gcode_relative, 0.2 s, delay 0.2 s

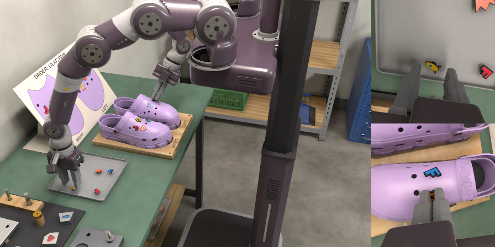R 347 -74 122, 36 39 -85, 92 1 39, 6. L 464 371 43, -1 0 -100, -100 -4 1, 33. Base. Camera -174 1099 903, 26 -77 -58, -95 -31 -1

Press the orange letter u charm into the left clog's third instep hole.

T1 G91 G1 X0.0 Y0.0 Z0.0 A0.0 B0.0 C0.0 S8.0
